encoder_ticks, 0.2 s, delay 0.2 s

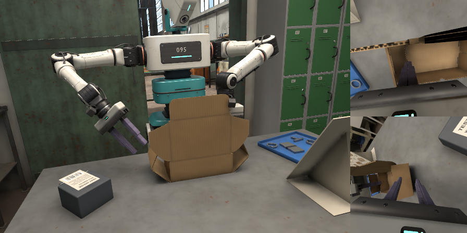R joints 87 76 -109 105 -62 40 -145, 464 -265 122, 28 58 -76, -33 -69 -65, 48. L joints 92 19 -112 86 -85 67 -116, 478 68 78, -1 -3 -100, -3 -100 3, 0. Torso joints 393. Base. Camera 1277 -293 460, -94 20 -28, 23 97 -6
3040,2916,810,3243,1345,2503,393,48,3098,2266,773,3030,1081,2813,726,0,393,0,0,2048

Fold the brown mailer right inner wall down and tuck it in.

2981,2819,787,3180,1389,2455,299,48,3084,2263,765,3022,1074,2802,723,5,393,0,0,2048
